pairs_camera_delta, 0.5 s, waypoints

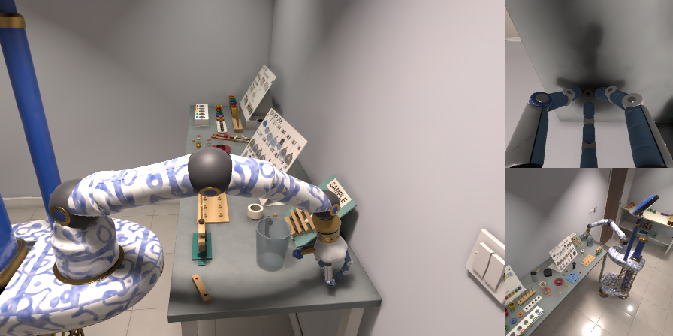R 230 307 935, 20 86 47, 36 -51 78, 21, tips 0 -22 146, 16 10 146, -13 8 145. Base. Camera 701, 5 -89 -45

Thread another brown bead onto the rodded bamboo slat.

position x=-6 y=-23 z=-14 rotation rx=-2.0 ry=-6.6 rz=+12.8 grip=+9 thumb thumb_x=+0 thumb_y=-2 thumb_z=+0 index index_x=+4 index_y=+2 index_z=+1 middle middle_x=-7 middle_y=+4 middle_z=+2 | base forward=+0 left=+0 turn_left=+0.0
